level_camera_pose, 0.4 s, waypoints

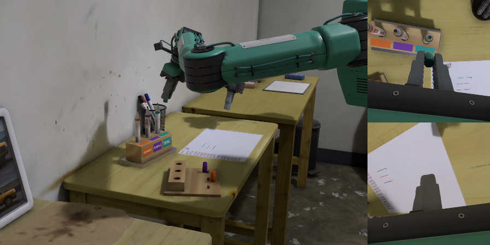R 187 448 1799, -25 90 -35, 53 43 73, 0. L -51 338 1503, -34 92 21, 53 0 85, 14. Camera 550, 1 28 96, 100 -2 0
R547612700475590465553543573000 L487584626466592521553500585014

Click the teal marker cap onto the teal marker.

L485584627466591521553500585000
